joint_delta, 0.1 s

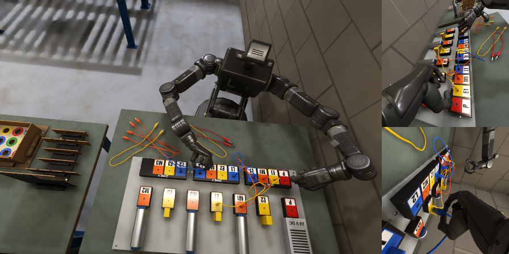R joints 106 30 -63 70 105 -46 -96, 769 -63 934, 84 27 -46, -27 96 7, 3, tips 21 33 107, 22 57 109, 7 45 62, -10 43 56, -22 41 51. L joints 135 37 -92 34 127 -95 -34, 660 322 984, -19 -19 -96, -71 71 0, 12, tips 17 -27 107, 18 -66 108, 7 -44 74, -10 -40 66, -21 -39 59. Torso joints 84. Base. Camera 1004 -104 1742, -47 -9 -88, -32 94 8

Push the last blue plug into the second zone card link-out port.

R466510492536463546489497t502512494i499488492m500500500r500500500l501500501 L500500500500500500500501t500500500i500500500m500500500r500499499l500500500 B500500500
